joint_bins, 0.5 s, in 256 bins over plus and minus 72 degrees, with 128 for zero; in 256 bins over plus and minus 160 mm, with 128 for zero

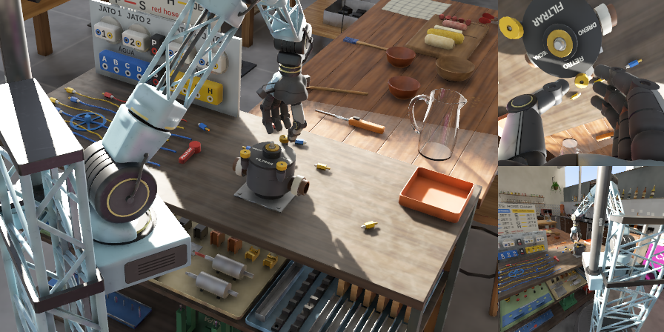R joints -1 33 29 106 -21 46 -51, 645 253 990, 0 0 -100, -3 100 0, 40, tips 0 -32 176, 30 29 178, 0 31 178, -30 30 178. Torso joints 518. Base. Camera -321 -1158 2010, 43 71 -56, 87 -50 4

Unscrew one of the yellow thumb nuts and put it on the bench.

112 125 108 128 143 125 207 66 128 128 128 128 128 128 128 128 128 128 128 128 128 128 128 128
